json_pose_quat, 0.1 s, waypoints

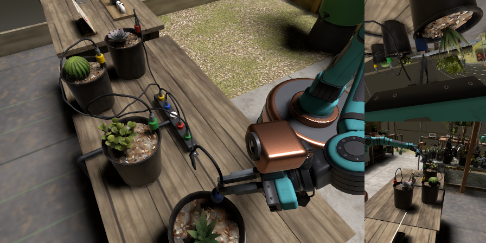R 982 332 254, 82 -40 -41, 44 90 0, 12. Camera 1135 459 685, -27 -57 -78, -90 44 -1
{"arm": {"position": [0.982, 0.332, 0.254], "rotation": [0.528, 0.190, 0.819, -0.124], "gripper": 0.012}}

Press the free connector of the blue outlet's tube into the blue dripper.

{"arm": {"position": [0.981, 0.331, 0.252], "rotation": [0.527, 0.190, 0.819, -0.124], "gripper": 0.000}}
